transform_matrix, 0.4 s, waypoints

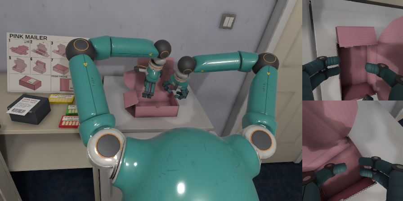R 523 -82 102, 47 -3 -88, -46 -86 -22, 22, tips 0 -20 130, 12 19 130, -12 19 130. L 489 66 138, 25 16 -96, 97 -8 24, 46, tips 0 32 129, 12 -31 131, -12 -31 131. Base. Camera -311 214 627, 81 -18 -55, -15 -98 11
right matrix: 0.752 -0.459 0.473 0.523 -0.507 -0.861 -0.030 -0.082 0.421 -0.217 -0.881 0.102; gripper: 0.022; thumb: 0.000 -0.020 0.130; index: 0.012 0.019 0.130; middle: -0.012 0.019 0.130
left matrix: 0.039 0.968 0.247 0.489 0.985 -0.080 0.155 0.066 0.170 0.237 -0.956 0.138; gripper: 0.046; thumb: 0.000 0.032 0.129; index: 0.012 -0.031 0.131; middle: -0.012 -0.031 0.131
base: 0.000 0.000 0.000

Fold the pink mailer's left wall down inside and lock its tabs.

right matrix: 0.389 -0.863 0.322 0.527 -0.893 -0.439 -0.099 -0.065 0.227 -0.249 -0.942 0.100
left matrix: 0.644 0.614 0.456 0.502 0.731 -0.671 -0.128 0.117 0.227 0.416 -0.880 0.130
